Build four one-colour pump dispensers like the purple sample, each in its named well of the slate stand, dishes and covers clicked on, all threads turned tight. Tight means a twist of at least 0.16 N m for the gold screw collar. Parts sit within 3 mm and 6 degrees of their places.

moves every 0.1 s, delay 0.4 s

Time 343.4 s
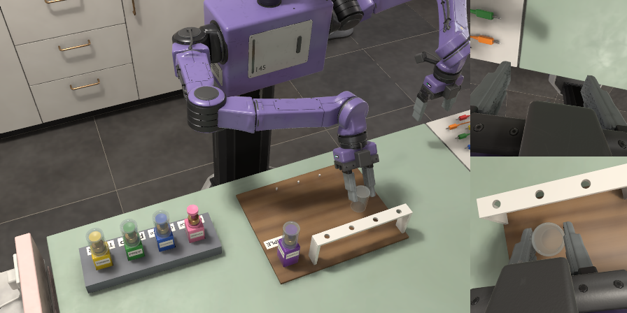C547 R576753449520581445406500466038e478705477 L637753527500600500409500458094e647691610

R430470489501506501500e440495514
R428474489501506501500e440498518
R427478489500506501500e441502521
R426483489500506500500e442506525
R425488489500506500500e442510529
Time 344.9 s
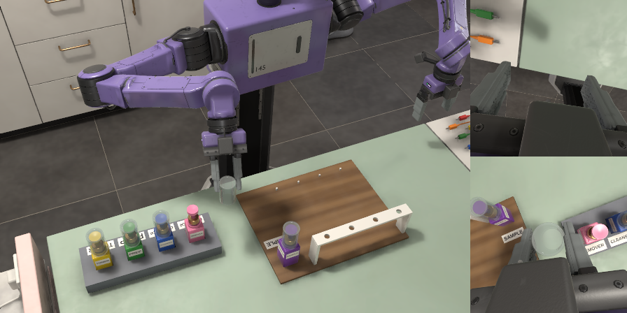C547 R491730435508581441401500487038e412707500 L637753527500600500409500458094e647691610

hold
hold
hold
R499505500
R499510500
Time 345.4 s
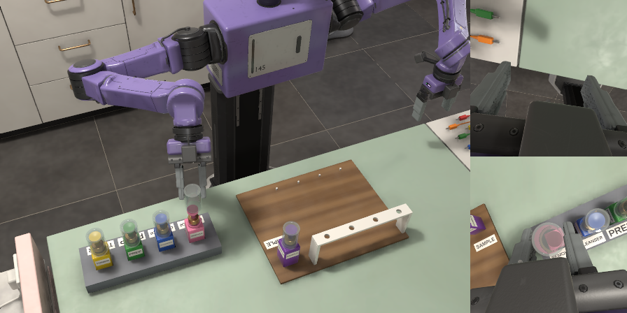C547 R473733432506581441400500491038e404711511 L637752527500600500409500458094e647691610

R499519500
R500526500
R500531500
R500532500
R500528501
R500523501
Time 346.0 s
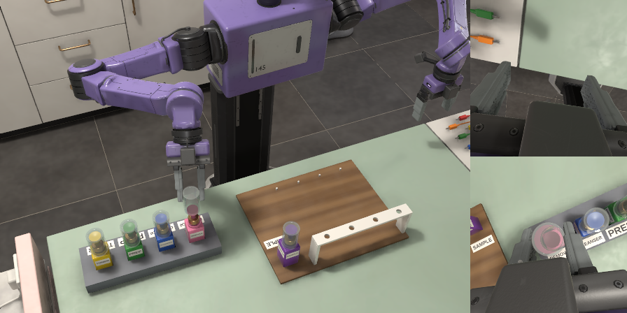C547 R473735432505581441400500491038e403712512 L637752527500600500409500458094e647691610

R500517500
R500513499
R500510498
R500510498
hold
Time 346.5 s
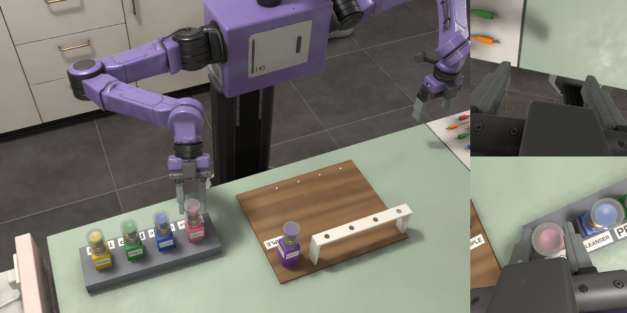C547 R473747432505581441400500491038e403713513 L637752527500600500409500458094e647691610

R500508497
R500502499
R499497500
R499495500
hold
